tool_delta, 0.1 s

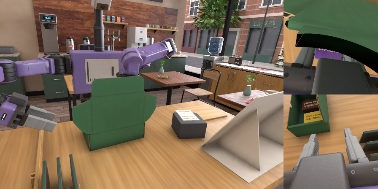R -262 247 451, 76 50 41, 48 0 -88, 52. L -36 289 672, 1 100 1, -88 1 -47, 54. Base. Camera 401, 2 31 95, 100 -5 0

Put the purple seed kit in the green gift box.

R500500500 L504540507499501500497 B500500500
